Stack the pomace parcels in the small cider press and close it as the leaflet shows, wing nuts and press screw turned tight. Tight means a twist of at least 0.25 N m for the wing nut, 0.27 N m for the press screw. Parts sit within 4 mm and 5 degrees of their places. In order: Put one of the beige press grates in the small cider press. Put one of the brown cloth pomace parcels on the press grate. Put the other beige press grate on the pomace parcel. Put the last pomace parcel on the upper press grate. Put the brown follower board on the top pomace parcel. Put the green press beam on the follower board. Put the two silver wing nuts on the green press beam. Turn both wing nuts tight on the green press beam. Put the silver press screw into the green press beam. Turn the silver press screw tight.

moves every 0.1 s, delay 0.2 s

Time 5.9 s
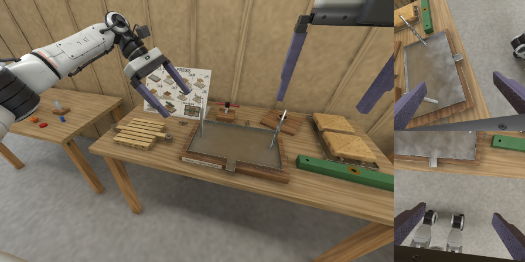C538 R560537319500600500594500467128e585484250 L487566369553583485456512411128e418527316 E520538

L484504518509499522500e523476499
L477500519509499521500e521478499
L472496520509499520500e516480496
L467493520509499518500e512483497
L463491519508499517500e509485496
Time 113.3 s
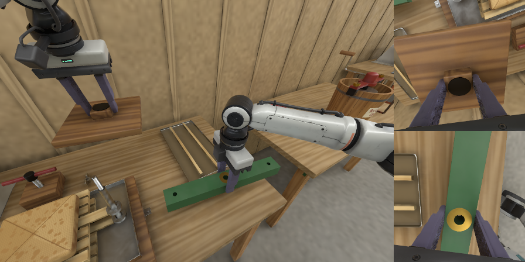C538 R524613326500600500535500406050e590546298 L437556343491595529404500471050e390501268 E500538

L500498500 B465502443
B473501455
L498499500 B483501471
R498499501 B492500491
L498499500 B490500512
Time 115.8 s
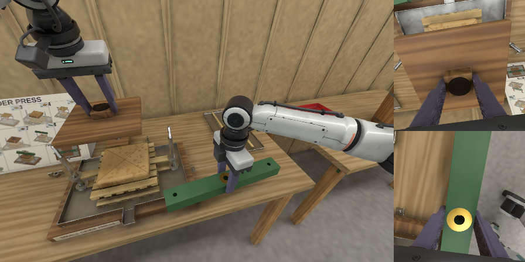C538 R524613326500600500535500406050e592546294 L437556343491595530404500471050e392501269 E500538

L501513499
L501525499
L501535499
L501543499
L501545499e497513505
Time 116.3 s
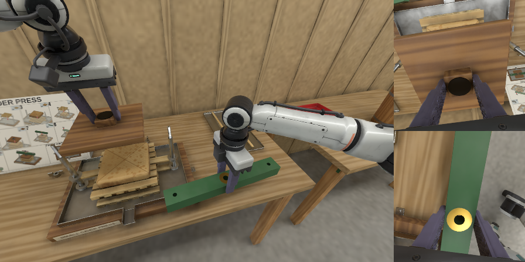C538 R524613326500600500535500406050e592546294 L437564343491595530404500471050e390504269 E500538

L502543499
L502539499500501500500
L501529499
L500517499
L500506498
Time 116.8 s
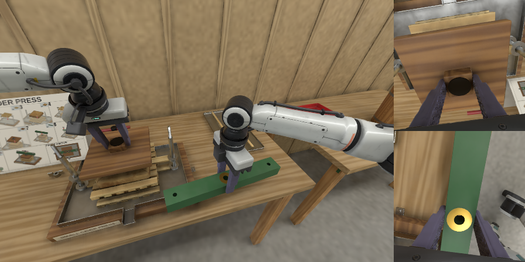C538 R524613325500600500535500406050e592546294 L438590343491595530404500472050e389513273 E500538

hold
hold
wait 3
L501497500
hold
hold
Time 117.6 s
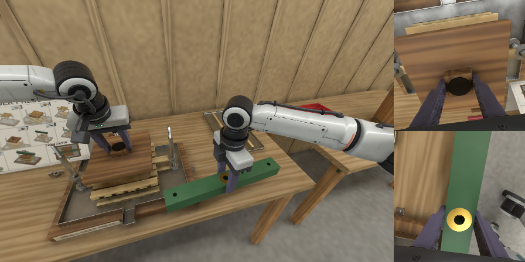C538 R524613326500600500535500406050e592546294 L438592343491595530404500472050e389514273 E500538

hold
L500501499
L500505499499500501500
L500508499
L500507500
L500506500
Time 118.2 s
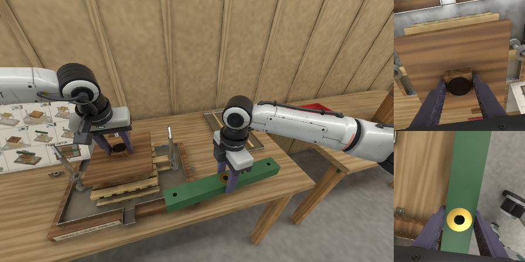C538 R524613326500600500535500406050e592546294 L438594343490595528404499472050e389515274 E500538

L500506499500500500525
L500504499
hold
hold
hold
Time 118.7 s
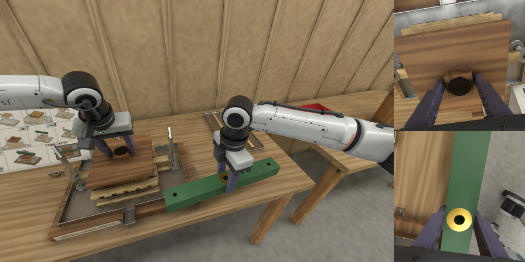C538 R524613326500600500535500406050e592546294 L438597343491595529404499472075e389516275 E500538

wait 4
L499501500
hold
hold
hold
R500495499500496500500 L500491499
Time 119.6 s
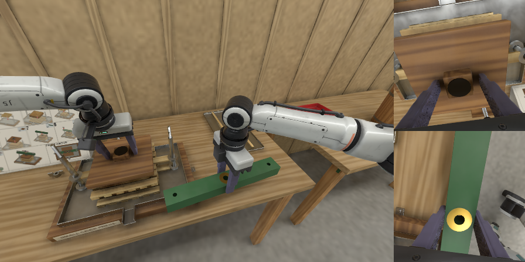C538 R524613326500600500535500406050e592546294 L437597343490595529404499472075e389516275 E500538

R499491497500491500500 L501482498
R498485495500484500500 L505471494500503498500e497489492
R498481494500478500500 L510463488500507497500e494486487
R497479494500476500500 L516461478501511495500e489489482
R497479493500475500500 L523464471501515494500e485493479
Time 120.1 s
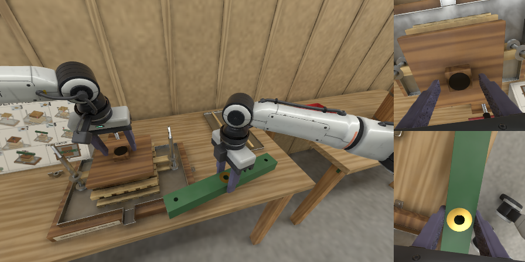C538 R523609324500600500552500415050e592544294 L439588341493595529403501475075e388512271 E500538

R497479494500475500500 L525465468501518493500e486496480
R497479494500475500500 L526465467501518493500e487497481
R497479493500475500500 L526465466501518492500e490498483
R497479493501475500500 L526465466500518492500
R497479493501475500500 L525465467500518493500
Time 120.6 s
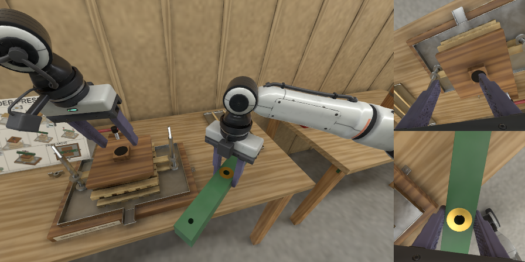C538 R522599321500600500586500449050e592539295 L452568326513594531401512505075e381510261 E500538

R497479494500475500500 L524467469500517493500
R497479493500475499500 L518476476500513495500
R498479494500475499500 L512485484500508496500
R497479493500475500500 L506492492500504498500
R497479494500475500500e499483499
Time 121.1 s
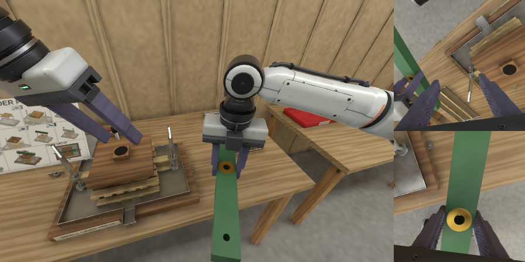C538 R520588317500600500600500496050e591534295 L463552310532591526408523533075e378509256 E500538

R497479493500475500500e499478498
R497479493500475500500e498480498
R497479493500475500500e499479497
R497479494500475500500e498480497
R497479494500475500500e497486498
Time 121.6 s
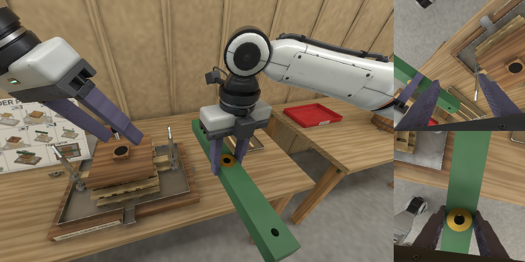C538 R519578313500600500590500544050e590525294 L464551309534591525409524534075e378509256 E500538

R498479494500475500500e498485497
R498479493501475500500e497481496
R497479493501475500500e498483496
R497480493500476500500e497482495
R498481494500477500500e497483495
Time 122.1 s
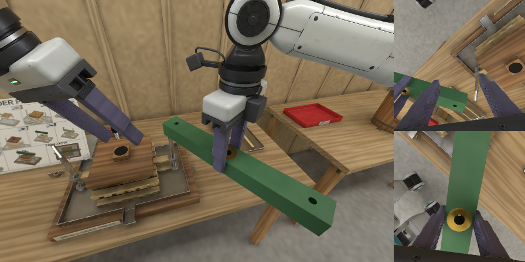C538 R517567310500600500558500581050e588516293 L464551309534591525409524534075e378509256 E500538

R498484496500482500500e498490497
R498489497500489500500e498490497
R499494498500495500500e500492497
Re501496498
hold
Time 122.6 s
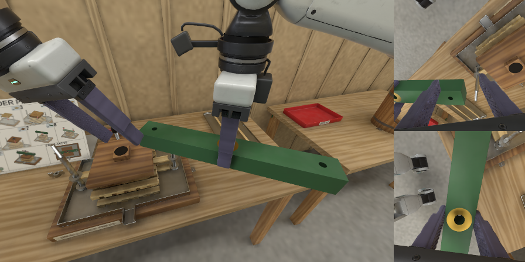C538 R516560307500600500528500596050e587510291 L464551309534591525409524534075e378509256 E500538

R500498500500500500500
hold
R500498500 B500500509
B500500524
B500500541
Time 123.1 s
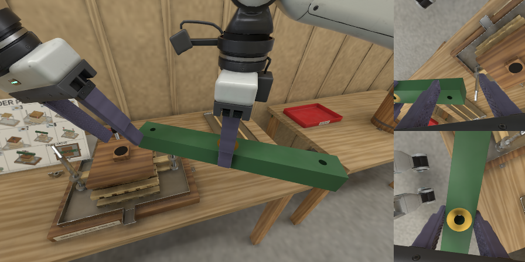C538 R516560307500600500528500596050e587510291 L464551309533591525409524534075e378509256 E500538

R498498500500499500500 B500500554
L499500499 B500500563
L499500499 B500500566
B500500565
R500498499 B500500558
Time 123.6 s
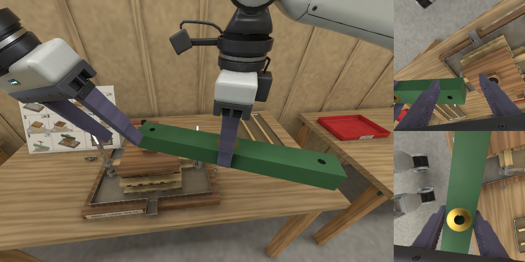C538 R516560308500600500527500596050e587510291 L464551309534591525409524534075e378509256 E500538

B500500547
B500500532
L501500500 B501500515
R501498500 B506500510
L502500501 B518500522
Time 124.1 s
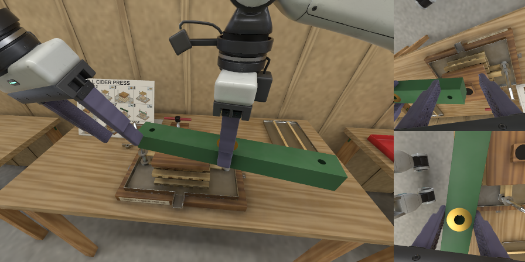C538 R516560307500600500527500596050e588510291 L464551309534591525409524534075e378509256 E500538

L500500501 B533501540
L498501502 B545502554
B550503562
B550503562
L499500499 B544502555
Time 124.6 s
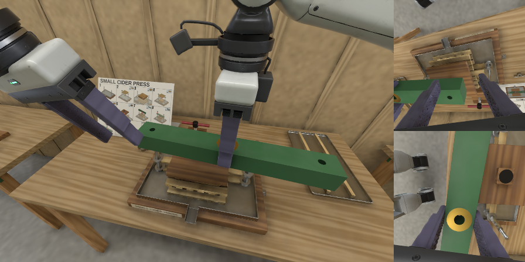C538 R516560307499600500527500596050e587510291 L464551309533591525409524534075e378509256 E500538

B533501541
B518501524
B509501504
R501497497 L502498498 B514500486
B528499472
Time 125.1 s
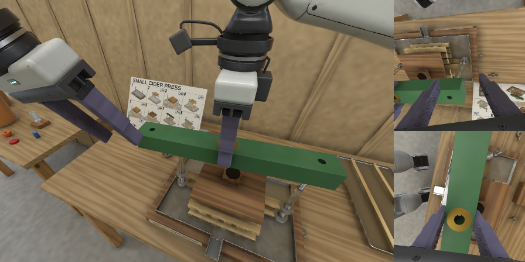C538 R516560307500600499527501596050e588510291 L464551309534591525409524534075e378509256 E500538

R502500504 B537499466
B535499469
B521499482
hold
hold
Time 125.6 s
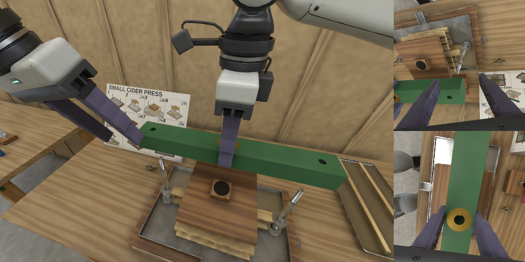C538 R516560307499600499527501596050e587510289 L464551309534591525409524534075e378509254 E500538

hold
hold
hold
hold
R500499499
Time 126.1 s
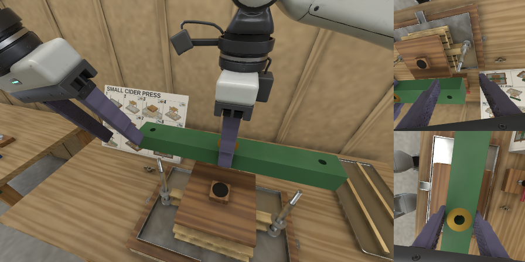C538 R516560307500600500527500596050e588510291 L464551309534591525409524534075e378509256 E500538

R500506500
R500514501 L499500501
R500518501
R499517501
R500509500
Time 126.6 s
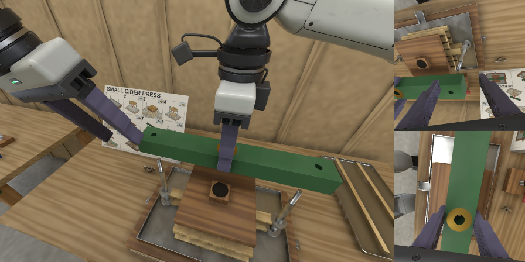C538 R516565308499600500527500596050e588513292 L464551310534591525409524534075e378509257 E500538

R500501500
hold
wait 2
R500502500
R500506500
R500508499
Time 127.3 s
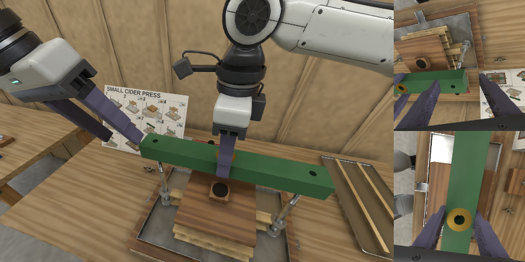C538 R516568308500600500527500596050e589515292 L464551310534591525409524534075e378509257 E500538

R500508499
R500507500
R500505500
R500504500
R500503500
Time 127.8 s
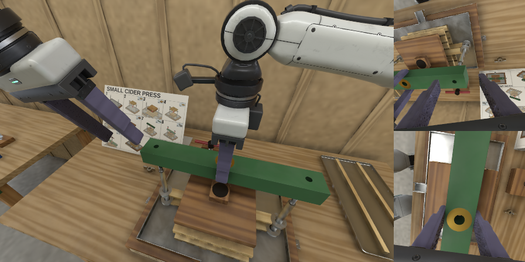C538 R516573308500600500527500596050e589517293 L464551310534591525409524534075e378509257 E500538

R500501500
hold
hold
R500505500
R500512500
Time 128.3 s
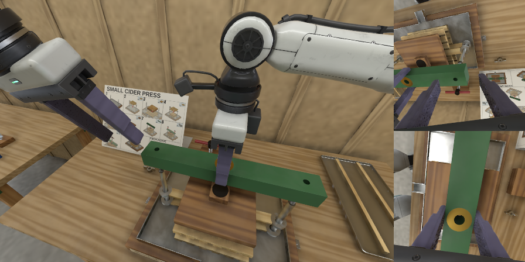C538 R516575308499600500527500596050e589518293 L464551310534591525409524534075e378509257 E500538

R500518500500500499500e499506502
R500519500e501505501
R500516499
R500512499500500500528
R500506500
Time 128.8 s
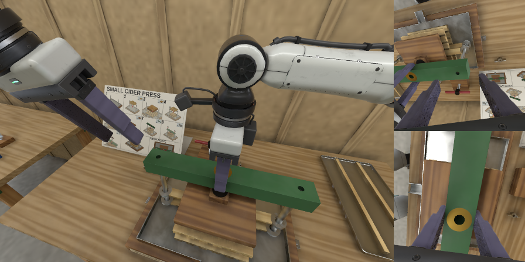C538 R516584308500600500527500596050e590522294 L464551310534591525409524534075e378509257 E500538

hold
hold
hold
hold
hold
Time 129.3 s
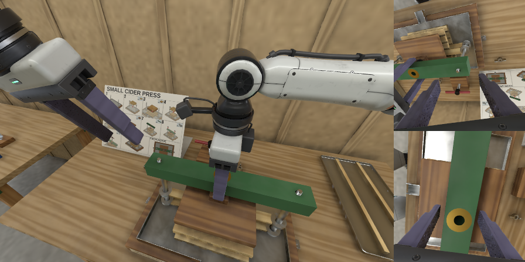C538 R516586308500600500527500596078e590522294 L464551310534591525409524534075e378509257 E500538

hold
R500493500 L500503502498496499500
R500484500 L499507504495492499500
R502473504 L498515509491485497500
R506467510500500500507 L497521512487478496500
R513470522 L496525515484473495500
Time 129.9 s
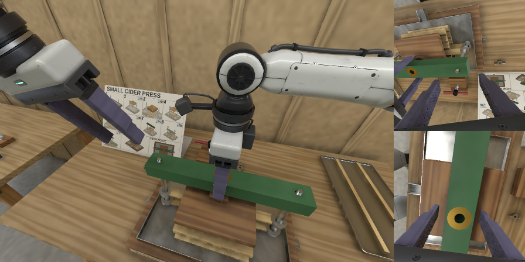C538 R516583308500600500527500596078e590521294 L464552310533591524408526528075e379509258 E500538

R521479534 L496527516483471495500e506502511
R525488542500501500500 L496529517482470495500e506502511
R525496543 L496528517482469495500e506505512
R524509541 L496528517483469496500e506506512
R522521538 L496528517484469497500e507505512
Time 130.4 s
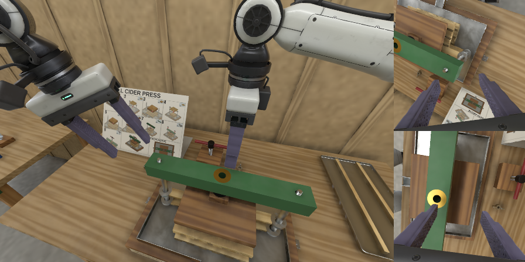C538 R525570324500600499527501596085e592518292 L462568319533594511412534466075e382512265 E500538

R519533531501501500500 L495529517485468500500e510503514
R515542525 L495529518486467502510e512501514
R512546521501501500500 L494529518487467504500e515499516
R510546520 L494528518488467505500
R510546519 L494528517488467506500
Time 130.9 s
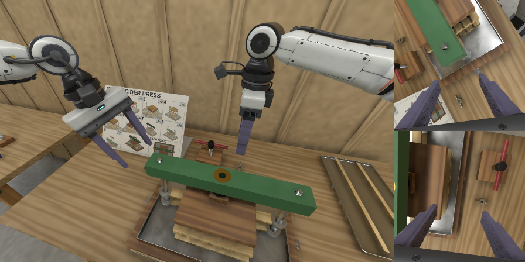C538 R536585342500600499528501596085e593527294 L459583329530595502451518415075e389513273 E500538

R511547519e497519503 L494528517488467506500
R511547519501501500500 L495528517489467506500
R510546518 L495529518490467506500
R510544518 L494529519493466506500e520505515
R510541517 L494529519495465506500e516509513
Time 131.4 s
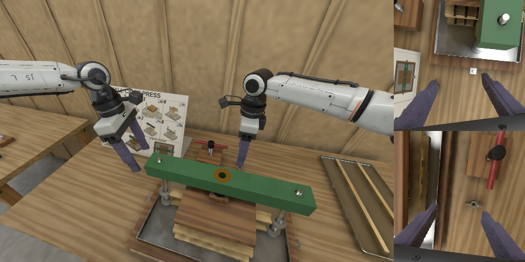C538 R541608351500600499529501596085e591536295 L456597337521598496504495400085e397515282 E500538

R508531513 L494528519498465506500e512514512
R505519508 L494528520499465507500e512516511
R502509504 L494528520500465507500e515516512
L494527519500465507500e517516512
L494526518500468507500e517519511
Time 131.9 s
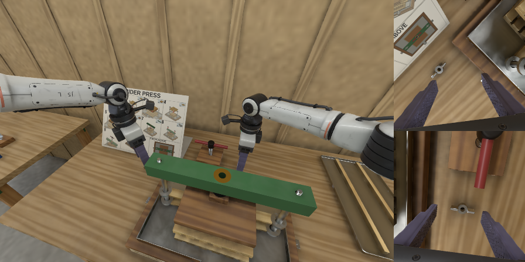C538 R545627359500600500530500596085e586547297 L452615349511599498570491429085e408523291 E500538

R499499500500501500500 L495523516500472506500e518518510
L497516511500479504500e513512506
L498509506500487503500
L499504503501494502500
hold
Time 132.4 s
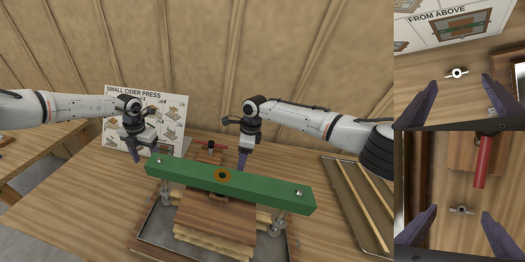C538 R545628359500600500530500595085e586546297 L450626356501600500596499473085e416531295 E500538

hold
hold
R501504501500501500500 L500505501
R502510502500502500500 L500511502
R503517503500502500500 L500517503499501499500
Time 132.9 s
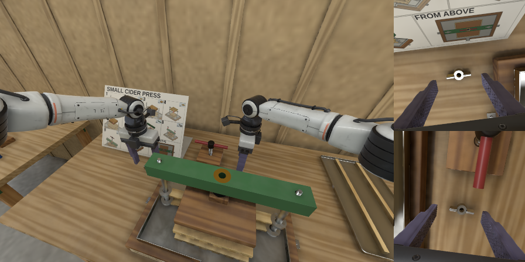C538 R545628359500600500531500595085e586547297 L450627357500600500597500475085e417531296 E500538

R503520503500502500500 L500519503
R501517501 L501518501
R500512500 L501513501
R500507500 L500507500
hold
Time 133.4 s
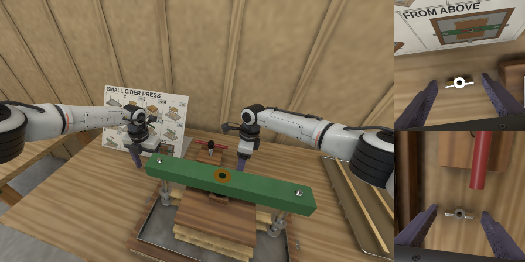C538 R546637360500600500533500594085e583552297 L450637358501600499597499474085e420538297 E500538

R500500500
R500500500500501500460 L499500500500500500460
R500500500500501500460 L499500501500500500460
R500500500500500500460 L500500500500500500460
hold
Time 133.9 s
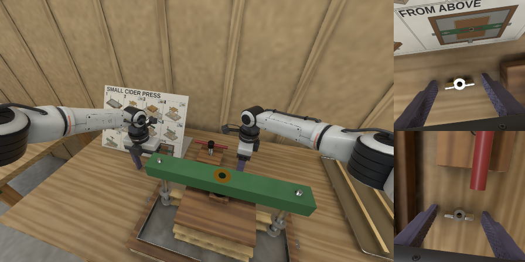C538 R546638360500600500534500594085e583552297 L449637358500600500597499474085e420539297 E500538

R500500500500500500460 L500500500500500500460
R500500500500500500460 L500500501500500500460
R500500500500500500490 L500500500500500500490
R500500500500500500490 L500500500500500500490
R500500500500500500490 L500500500500500500490
hold
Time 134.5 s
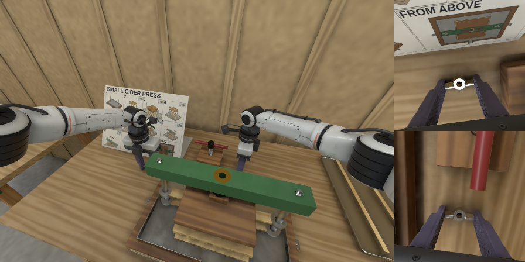C538 R546638360500600500534500594053e583552297 L450637358501600500597499474053e420539297 E500538

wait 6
R500492500 L500492500
R500484499 L500484499
R501473496 L501473497500502500500
R501466491500502500500e516480497 L504465494500504500500
R502459485500503500500e521476495 L507457490500506500500
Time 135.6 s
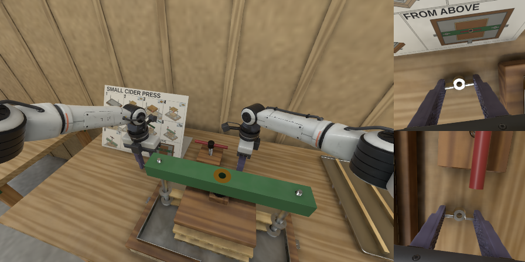C538 R546633359500600500534500594053e586549296 L450633358501600500597499474053e418534296 E500538

R503456479499503500500e522476493 L508454485499507500500
R503454476499504500500e523478491 L509452483499508500500
R503454477499504500500 L510451484500508500500
R503455477499504500500 L510453484499508500500
R502454477499504500500e514477490 L509453484499509500500
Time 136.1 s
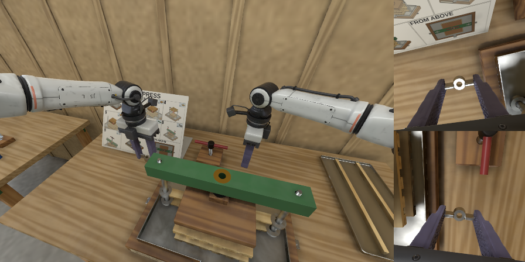C538 R548610350500600501540499592053e598537292 L454609351500600500593500462053e412519291 E500538

R502454476499504500500 L510452484499509500500e499475489
R503454476499504500500 L510452483499508500500
R503455475499504500500 L512454481500509500500
R503458472499504500500 L514459476500510500500
R503463467499504500500 L518465470499510500500
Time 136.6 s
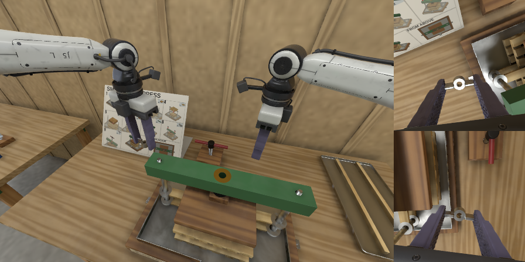C538 R549585337500600501546499589053e606525286 L460583342501600500585499448053e410505285 E500538

R505470461499504500500 L521474464499510500500
R506479455499505500500 L523484461499510500500
R506487452499505500500e521494478 L523492462500509500500e502487492
R505494452499504500500e520495478 L517497471500506500500
R505499454498504501500 L511500481499504500500
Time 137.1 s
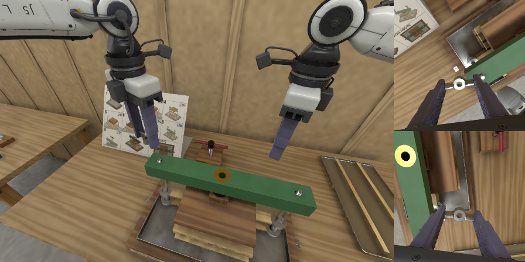C538 R552570319500600501553499585053e613520279 L469569326500600500575500434053e410498281 E500538

R503500465498503501500 L506501491
R502500478
R501500490499501500500
R500500497
hold
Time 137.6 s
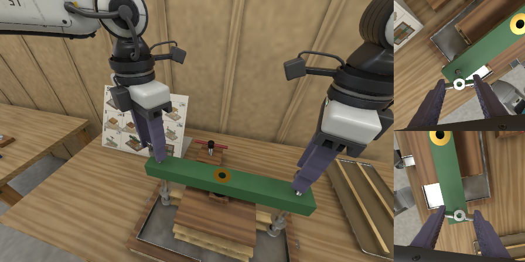C538 R554568298500600500558500582053e622520269 L475568317500600499570500429053e411495279 E500538

hold
R501506499 L501505502
R502512497 L502511503
R503515497 L503515504
R504515498 L503515504
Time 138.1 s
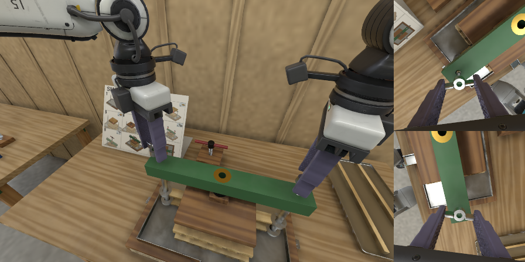C538 R555571297500600500558500581053e622521269 L475570318500600499570499429053e411496280 E500538

R502512498 L502512502
R501508499500503500500 L501509501500504499500
R500504500500522500500 L500504500500523499500
R500502499500543499500e500494498 L500501501501543500500e497509504
R500502499500553500500 L500501501500553500500
